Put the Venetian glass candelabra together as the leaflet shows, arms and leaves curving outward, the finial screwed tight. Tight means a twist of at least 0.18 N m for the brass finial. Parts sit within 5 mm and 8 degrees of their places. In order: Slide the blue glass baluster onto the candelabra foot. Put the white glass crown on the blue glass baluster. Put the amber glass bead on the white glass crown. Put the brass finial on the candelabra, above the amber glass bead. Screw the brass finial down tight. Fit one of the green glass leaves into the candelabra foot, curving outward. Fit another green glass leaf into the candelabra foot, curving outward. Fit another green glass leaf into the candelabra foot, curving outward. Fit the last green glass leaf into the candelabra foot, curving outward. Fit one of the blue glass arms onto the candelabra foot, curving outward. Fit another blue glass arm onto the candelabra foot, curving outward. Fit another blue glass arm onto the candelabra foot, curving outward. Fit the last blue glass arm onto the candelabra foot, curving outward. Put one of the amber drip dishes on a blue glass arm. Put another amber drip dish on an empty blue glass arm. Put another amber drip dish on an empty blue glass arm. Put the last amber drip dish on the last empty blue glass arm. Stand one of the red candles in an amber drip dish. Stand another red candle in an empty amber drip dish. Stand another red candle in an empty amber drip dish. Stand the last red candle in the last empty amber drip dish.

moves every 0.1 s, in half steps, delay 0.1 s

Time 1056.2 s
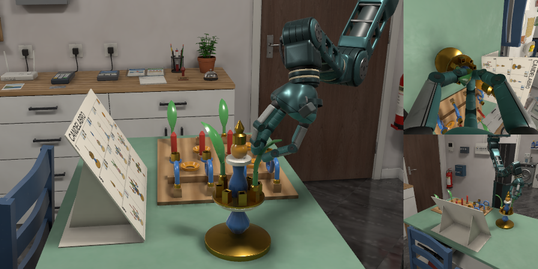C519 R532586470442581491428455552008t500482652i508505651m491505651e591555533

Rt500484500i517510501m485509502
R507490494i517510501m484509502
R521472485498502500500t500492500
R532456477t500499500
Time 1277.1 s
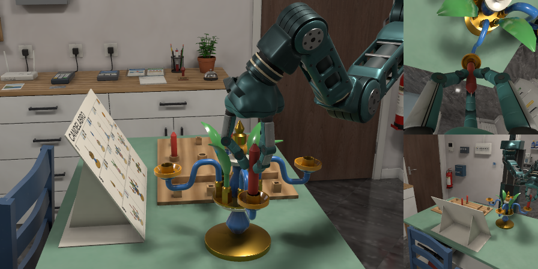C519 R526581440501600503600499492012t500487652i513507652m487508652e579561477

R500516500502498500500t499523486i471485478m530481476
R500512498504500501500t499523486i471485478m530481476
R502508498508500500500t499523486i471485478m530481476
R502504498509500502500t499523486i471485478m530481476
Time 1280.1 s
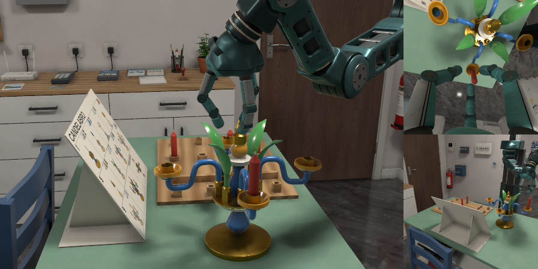C519 R516564453502600508599499485040t500472653i524514652m475514652e570548480

R443506601498512498500
R445514601498512500500
R447522602498514500500
R451530601498514500500
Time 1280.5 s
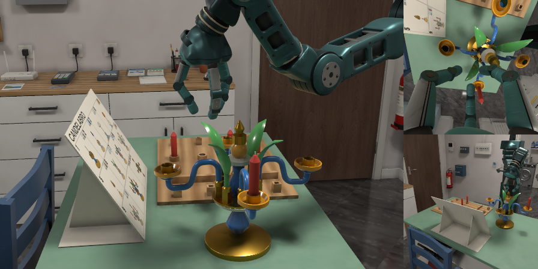C519 R505564473504600505597498476040t500472653i524514652m475514652e561550492

R453540601498514500500
R456548596498512502500
R461556593498512502500
R464564588498512502500
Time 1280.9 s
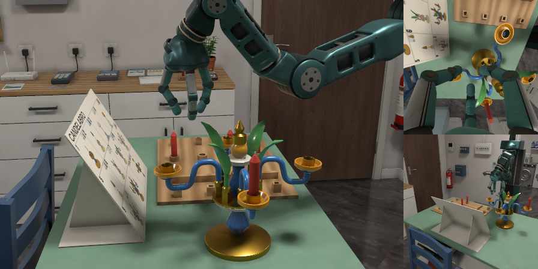C519 R495572494504600503594498466040t500472653i524514652m475514652e556556505

R467572583500512502500
R472582578500512502500
R476590567498510502500
R482596557498508502500
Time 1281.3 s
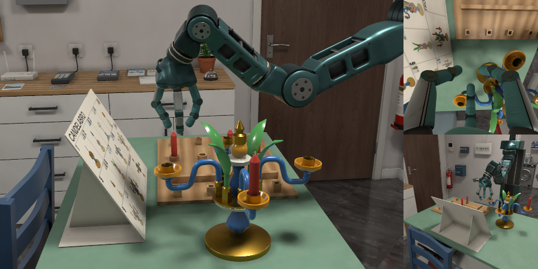C519 R488586511503600503591498458040t500472653i524514652m475514652e556564516

R488590546500506502500
R493576532500504502500
R496552519
hold
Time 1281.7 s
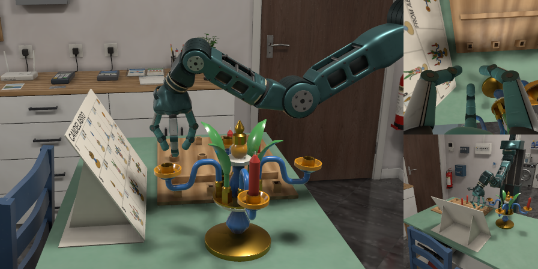C519 R485605521503600502589499454040t500472653i524514652m475514652e559572523

R500506500
hold
hold
R500498500 B498500496
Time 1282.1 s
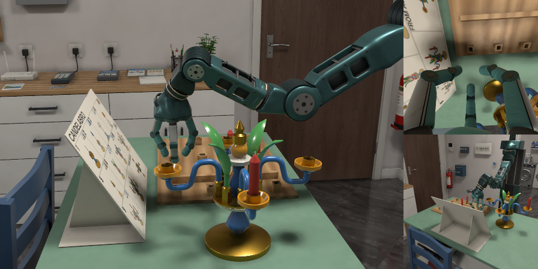C519 R485608522502600502589499454040t500472653i524514652m475514652e560574523

B493500485
B486500468
R503496503500502500500 B479501451
R506496507 B473502438
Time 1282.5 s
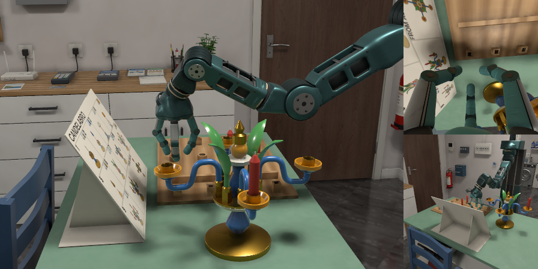C519 R486608529502600502587499451040t500472653i524514652m475514652e562574527

B469502430
B467502428
B468502429
R500500498 B470502432
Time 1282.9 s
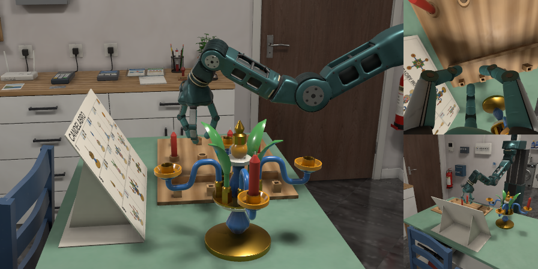C519 R501608561503600501576499435040t500472653i524514652m475514652e574573544

B475502442
B480501456
R496502499 B487501473
R495502495
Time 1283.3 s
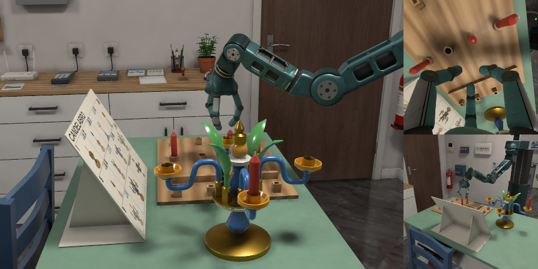C519 R518607586502600501563499423040t500472653i524514652m475514652e587574558

R494502493
hold
hold
hold
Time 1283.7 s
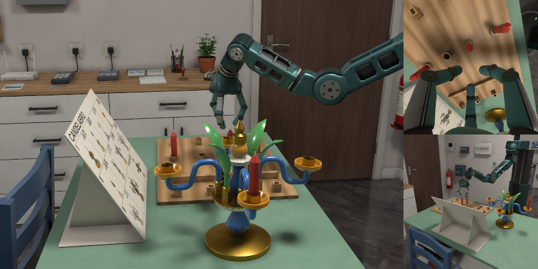C519 R519608588503600501562499421040t500472653i524514652m475514652e589574558

hold
hold
hold
R498502502
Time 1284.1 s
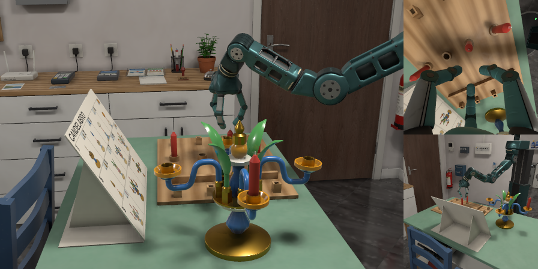C519 R520607588503600501562499421040t500472653i524514652m475514652e589574558

R504504520500502500500
R513508538498504502500
R518514551499506504500
R518520551499506504500
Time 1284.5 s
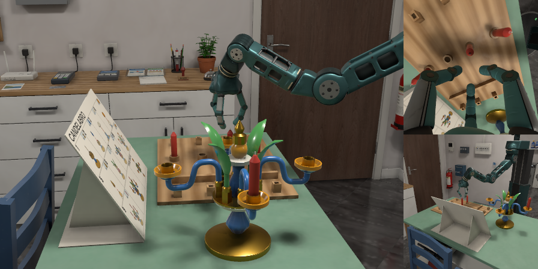C519 R521608591502600501561499421040t500472653i524514652m475514652e589574560

R512520536
R506518517500502500500
R503510505
hold
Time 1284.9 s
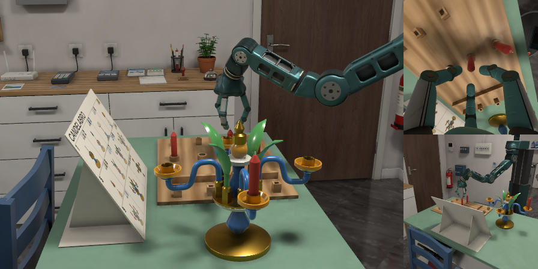C519 R523612599500600500559500419040t500472653i524514652m475514652e592576564

hold
hold
hold
R500522498
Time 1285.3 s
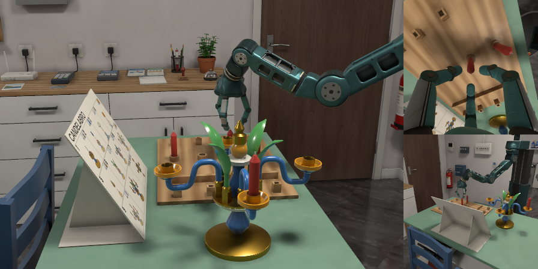C519 R523613599501600500558500419040t500472653i524514652m475514652e592576564

R500544498498502502500
R502554498
R500550500
R500540502
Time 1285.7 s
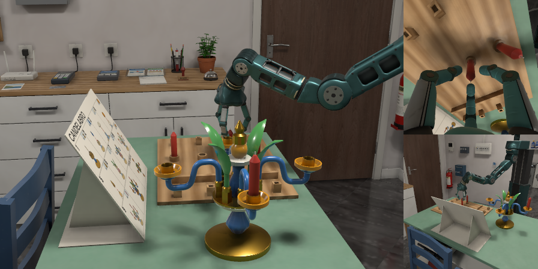C519 R523621599500600499558500418040t500472653i524514652m475514652e594579563

R500530500
R500516500
hold
hold
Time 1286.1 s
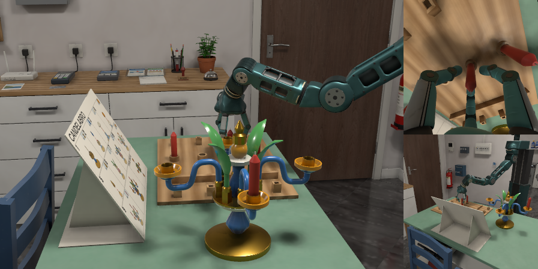C519 R523626599500600499558500418040t500472653i524514652m475514652e595580563

hold
Rt500506500i496497500m504498500
hold
Rt500506500m504498500
Rt500506500i495497500m504498500
Rt500506500m504498500
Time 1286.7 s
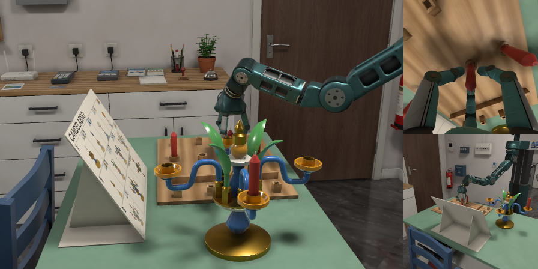C519 R523626599499600500558500418031t500477653i521512653m479512652e595580563

Rt500506500i496497500m504498500
Rt500506500i495497500m504498500
Rt500506500i495497500m504498500
Rt500506500i495497500m504498500
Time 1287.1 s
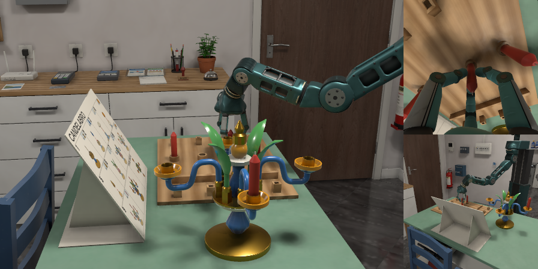C519 R523626599499600500558500418019t500484653i516509653m483510652e595580563

Rt500502499i498499499m501499499
Rt500510494i487492492m513493493
Rt500519488i476486483m524486484
Rt500525484i469482476m530482478
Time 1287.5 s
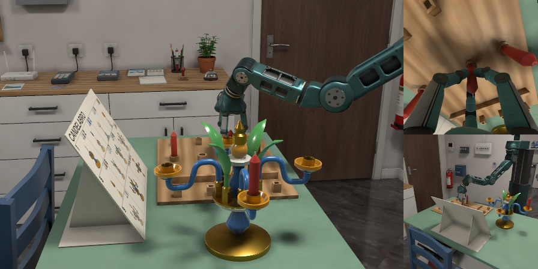C519 R523626599499600500558500418015t500487653i514508653m484509652e595580563

hold
R500490500
R500474500
R500462500t500522486
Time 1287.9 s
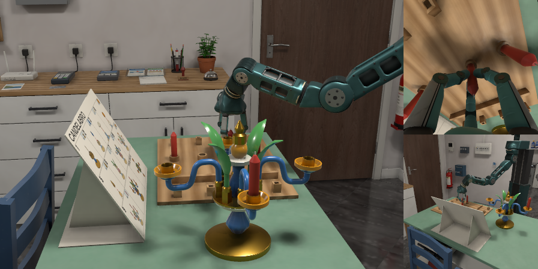C519 R523626599500600500558500418012t500489651i513507652m485508652e595580563

R500458498
R495452487500498500500
R487442470500494500500
R481436451500492498500
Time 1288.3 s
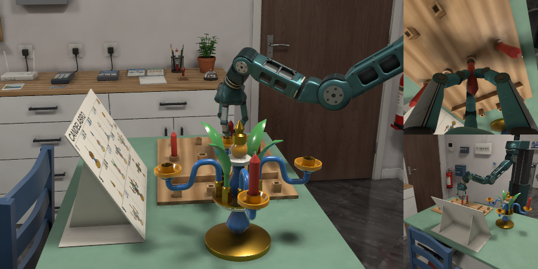C519 R523617598499600500558500418012t500489651i513507652m485508652e594578563

R477432435500492498500
R474432422500490500500
R477436415500490500500
R480440412500488498500
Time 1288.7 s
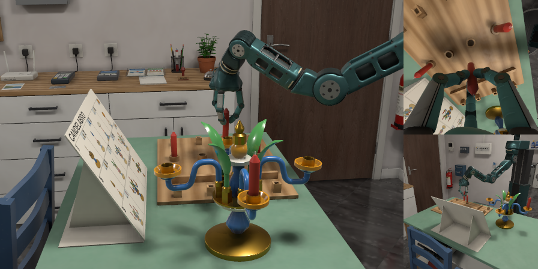C519 R519604586499600500563500422012t500489651i513507652m485508652e588573558

R482444412500488498500
R486444409498488500500
R489448406498490500500
R493452403498490500500
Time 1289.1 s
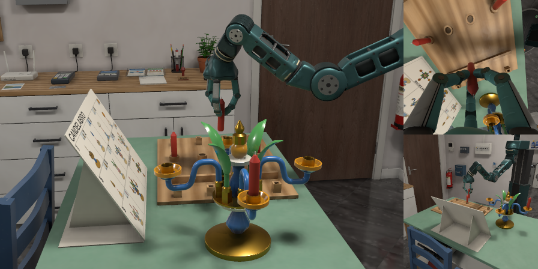C519 R515592568500600500569500428012t500489651i513507652m485508652e583568549

R497454402498488498500
R500456402498488498500
R504458401498488500500
R508464400498488500500
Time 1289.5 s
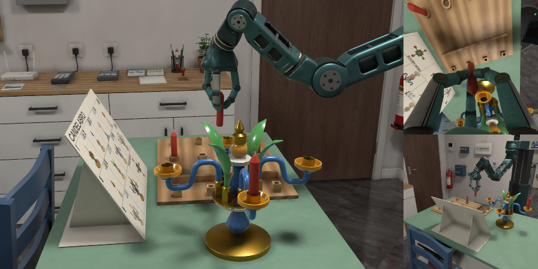C519 R514582548500600498575499433012t500489651i513507652m485508652e581563538

R512466399498488500500
R513474405496490499500
R516486415496490499500
R514498435498492498500
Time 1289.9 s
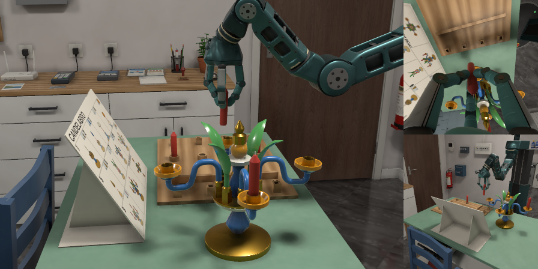C519 R516575527500600497580498440012t500489651i513507652m485508652e580559527

R509508459i470484477m530484478
R504512481500498500500i470484477m530484478
Ri470484477m530484478
R500502500i470484477m530484478
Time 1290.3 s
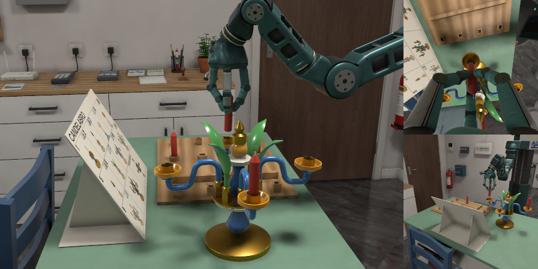C519 R518576517500600496582498443012t500489651i513507652m485508652e582560521

Ri470484477m530484478
Ri470484477m530484478
Ri470484477m530484478
Ri470484477m530484478
Ri469484477m530484478
Ri469484477m530484478
R500500502498500498500i469484477m530484478
R499502504493500497500t500522487i469484477m530484478
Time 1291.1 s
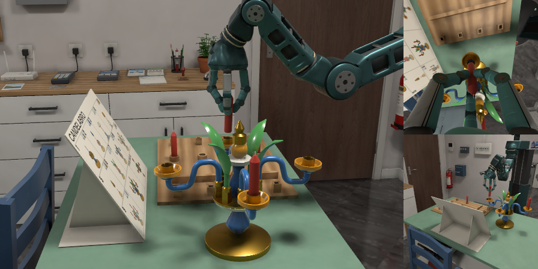C519 R518577517500600496582498443012t500489651i513507652m485508651e582560521

R497504507491500496500i469484477m530484478
R497504505493500495500i469484477m530484478
R498502502i469484477m530484478
R500500502498500498500i469484477m530484478
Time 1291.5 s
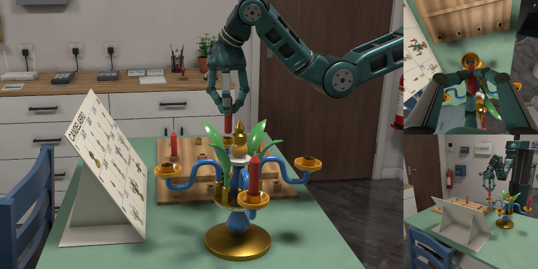C519 R518577518503600491582493443012t500489652i513507652m485508652e581559524

R500500500i469484477m530485478
Ri469485477m530485478
Ri469485477m530485478
Ri469485477m530485478
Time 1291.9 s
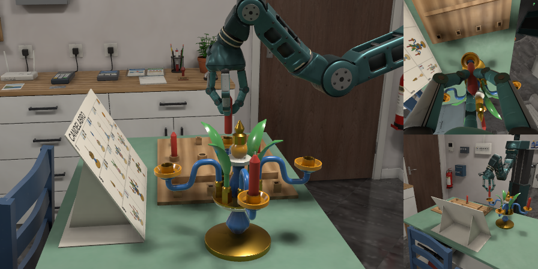C519 R517577518504599490582492443012t500489652i513507652m485508651e581559524

Ri469485477m530485478
Ri469485477m530485478
Ri469485477m530485478
R500502500i469485477m530485478
R500508502502500500500i469485477m530485478
R500512502i469485477m530485478
R500514500i469485477m530485478
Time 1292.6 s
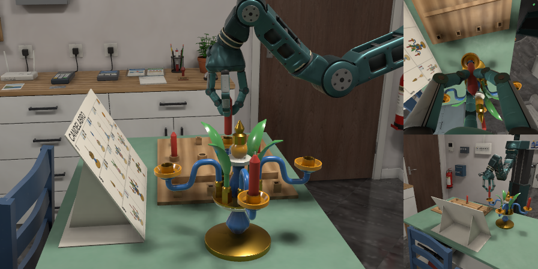C519 R517578518504600491582492443012t500489652i513507652m485508651e581559524

R500514498i469485477m530485478
R500514500t500521487i469485477m530485478
R500516500i469485477m531485478
R500518500i469485477m531485478
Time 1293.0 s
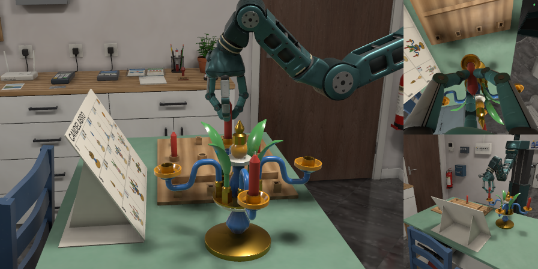C519 R517581518504600491582492443012t500489652i513507652m486508651e582561524

R500516500i469485477m530485478
R500512502498500500500t500516491i474489483m525489484
R500510502496500501500t500514492i476490485m523490486
R501506504492500500500i476490485m523490486
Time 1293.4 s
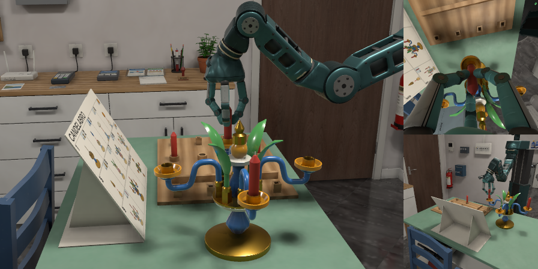C519 R517584518504599490582491443012t500489652i513508652m485508651e582563524

R499504506491500498500i476490485m523490486
R499502506492500500500t500515492i476490485m523490486
R498502502494500499500i476490485m523490486
R500504502i476490485m523490486
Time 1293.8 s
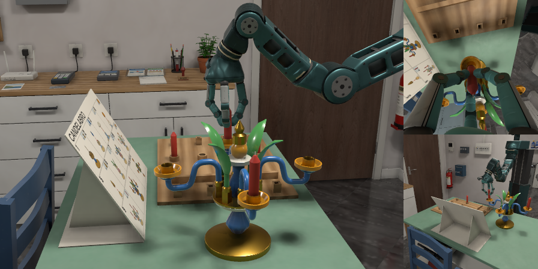C519 R517585518504599485582488444012t500489652i513508652m485508651e582564527

R500504502i476490485m523490486
Ri476490485m523490486
Rt500516491i475489483m524489484
Rt500518490i472487481m527488482
Rt500521488i470486478m530486479
Rt500511495i483492491m516492492
R500502500500498500500t500499500i500500501m500500501
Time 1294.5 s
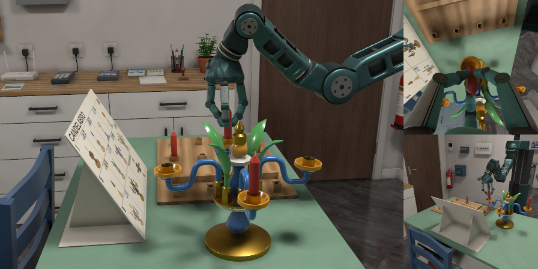C519 R517586518504599484582487444012t500489652i513507652m485508651e582564527

Ri501500500m499500500
R500502500500500500500t500498500i501501500m499501500
Rt500498499i501501499m499501499
Rt500497499i502501499m498501499
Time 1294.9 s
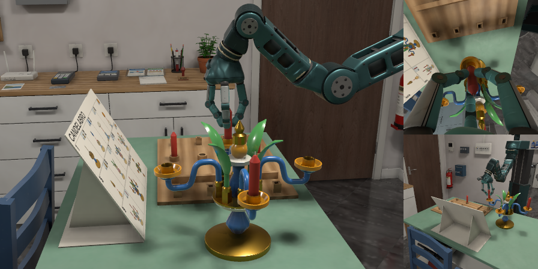C519 R517586519504599484582487444017t500487652i515509653m483510652e582564527

Rt500489500i508505499m492504499
Rt500487501i510506500m488507500
R500486500t500489501i508504501m492505501
R500464500m497502501
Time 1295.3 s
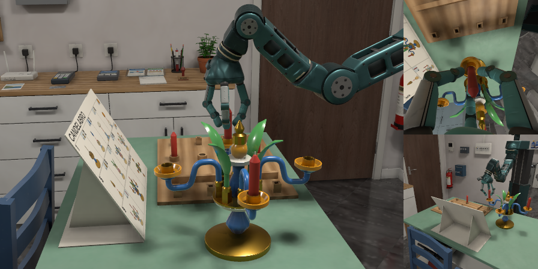C519 R517586518504599484582487444036t500475652i522513652m475514651e583565527

R500442502t500498500m502499500
R501434504502500498500m502499500
R504440526503500495500
R509456557505502493500
